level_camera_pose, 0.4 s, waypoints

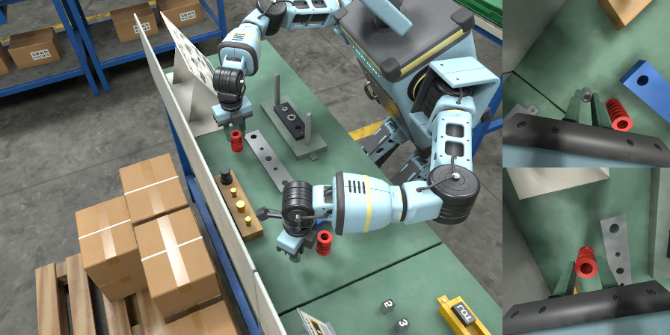R -111 872 928, 0 100 0, 92 0 39, 37. L 50 897 515, 0 100 -1, 56 1 83, 19. Base. Camera 1811, -5 74 67, 100 7 0
R472718482500600500592500539037 L513724379500600499556501583019 B500500500

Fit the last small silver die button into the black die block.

R471714490501600501592499539000 L516713415500600500556500583000
